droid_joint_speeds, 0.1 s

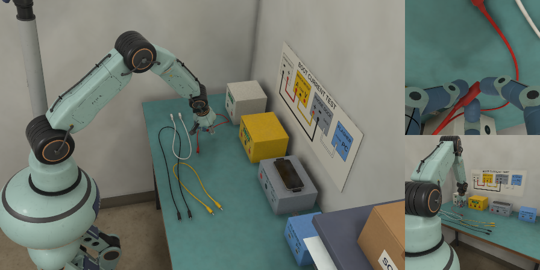R joints -21 42 95 30 17 -111, 556 266 72, 28 30 -91, -27 94 23, 14, tips 0 -14 146, 16 8 146, -12 7 146. Torso joints 291. Base. Camera 220 -968 1119, 19 74 -65, 97 -23 2

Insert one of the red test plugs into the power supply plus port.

[-0.07, 0.02, 0.04, 0.21, -0.24, 0.60, 1.00, 0.000, 0.000, 0.000, 0.000, 0.000, 0.000, 0.000, 0.000, 0.000, 0.000, 0.000, 0.000, 0.00]
